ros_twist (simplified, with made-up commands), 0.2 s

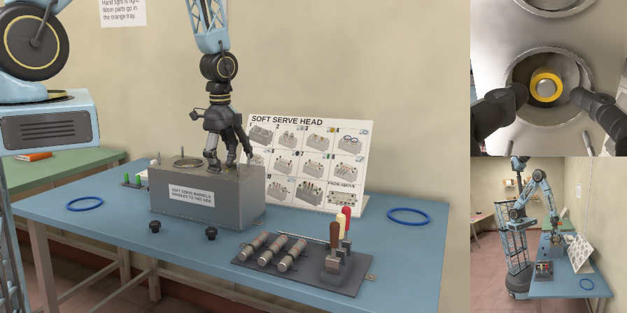R 516 178 168, 2 3 -100, 79 61 3, 42, tips 0 -33 175, 30 108 170, 0 32 178, -30 108 169. Base. Camera 147 -847 486, 36 90 -26, 93 -38 -3

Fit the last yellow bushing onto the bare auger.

twist: {linear: {x: -0.003, y: 0.002, z: 0.055}, angular: {x: 0.00, y: 0.00, z: 0.00}}
gripper: {position: 0.052}
thumb: {thumb_x: 0.000, thumb_y: -0.008, thumb_z: 0.002}
index: {index_x: 0.000, index_y: 0.031, index_z: -0.025}
middle: {middle_x: 0.000, middle_y: 0.000, middle_z: 0.000}
ring: {ring_x: 0.000, ring_y: 0.034, ring_z: -0.025}
cmd_vel: {linear: {x: 0.000, y: 0.000}, angular: {z: 0.00}}
